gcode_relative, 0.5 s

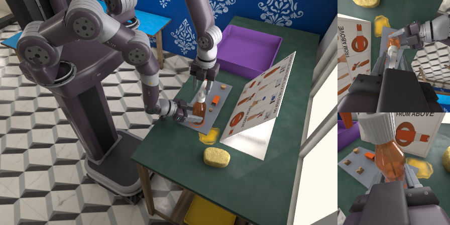R 463 117 59, 72 55 -43, 60 -80 0, 56. L 466 118 215, 1 0 -100, -100 -4 -1, 42. Base. Camera 656 -504 814, -31 57 -76, 88 48 0

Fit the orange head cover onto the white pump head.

T1 G91 G1 X-0.2 Y-0.4 Z0.2 A0.0 B0.0 C0.0 S40.5
T2 G91 G1 X13.4 Y64.2 Z42.4 A-0.1 B-0.1 C-0.5 S42.4
